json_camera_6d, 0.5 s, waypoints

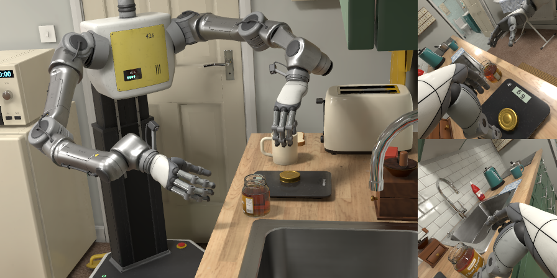R -3 100 1392, 96 24 12, 4 32 -95, 95, tips 10 -4 133, 25 107 135, 7 107 135, -11 107 131. L 211 -10 1529, 8 94 33, 44 -33 84, 80, tips 11 -3 134, 25 -99 136, 6 -99 136, -11 -99 132. Camera 649, -7 -94 -32
{"right": {"position": [-0.003, 0.100, 1.392], "rotation": [0.263, -0.917, -0.300, 0.039, 0.321, -0.946], "gripper": 0.095, "thumb": [0.010, -0.004, 0.133], "index": [0.025, 0.107, 0.135], "middle": [0.007, 0.107, 0.135], "ring": [-0.011, 0.107, 0.131]}, "left": {"position": [0.211, -0.010, 1.529], "rotation": [-0.894, -0.078, 0.442, 0.441, -0.326, 0.836], "gripper": 0.080, "thumb": [0.011, -0.003, 0.134], "index": [0.025, -0.099, 0.136], "middle": [0.006, -0.099, 0.136], "ring": [-0.011, -0.099, 0.132]}}

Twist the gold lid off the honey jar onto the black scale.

{"right": {"position": [-0.002, 0.098, 1.393], "rotation": [0.262, -0.917, -0.299, 0.040, 0.320, -0.947], "gripper": 0.096, "thumb": [0.010, -0.004, 0.133], "index": [0.025, 0.106, 0.135], "middle": [0.007, 0.106, 0.135], "ring": [-0.011, 0.107, 0.131]}, "left": {"position": [0.211, -0.011, 1.532], "rotation": [-0.894, -0.077, 0.442, 0.441, -0.326, 0.836], "gripper": 0.081, "thumb": [0.011, -0.003, 0.134], "index": [0.025, -0.099, 0.136], "middle": [0.006, -0.099, 0.136], "ring": [-0.011, -0.099, 0.132]}}
